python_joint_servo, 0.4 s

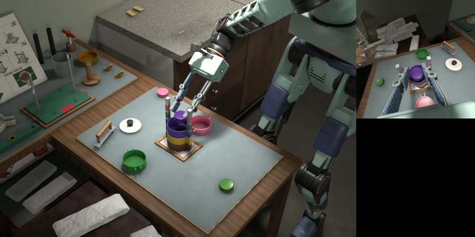R joints -23 74 -51 130 -31 -82 -135, 536 -115 151, 77 13 -63, 16 -99 0, 38. Torso joints 398. Base. Camera 1164 635 955, -48 -59 -65, -78 63 0
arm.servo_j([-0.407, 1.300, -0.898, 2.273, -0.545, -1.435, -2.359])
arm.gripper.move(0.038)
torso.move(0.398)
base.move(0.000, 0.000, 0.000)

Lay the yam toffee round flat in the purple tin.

arm.servo_j([-0.388, 1.360, -0.844, 2.206, -0.486, -1.414, -2.368])
arm.gripper.move(0.036)
